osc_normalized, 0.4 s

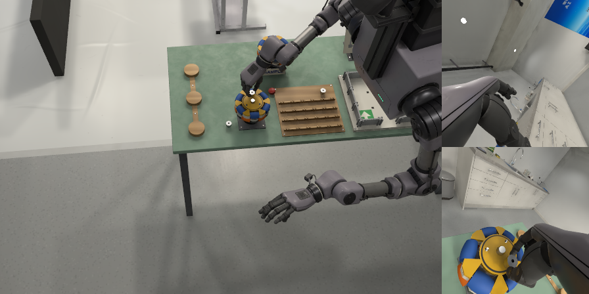R 310 -385 951, 0 1 -100, 96 27 0, 8, tips 14 30 124, 22 63 125, 5 44 73, -11 41 65, -27 38 58. L 484 216 1095, 72 25 -65, -69 13 -71, 96, tips 15 12 123, 26 -105 124, 5 -106 125, -16 -106 122, -40 -102 103. Base. Camera 877 718 2556, -19 -48 -86, -94 35 1

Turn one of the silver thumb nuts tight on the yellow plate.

[0.001, -0.001, 0.002, 0.002, 0.001, -0.167, 1.00, 0.006, 0.066, -0.038, -0.007, -0.061, -0.039, 0.000, 0.000, -0.015, 0.000, 0.000, -0.015, 0.000, 0.000, -0.017, 0.000, 0.000, 0.000, 0.000, 0.000, 0.000, -1.00, 0.000, 0.000, 0.000, 0.000, 0.000, 0.000, 0.000, 0.000, 0.000, 0.000, 0.000, 0.000, 0.000, 0.000, 0.000, 0.000, 0.000, 0.000]
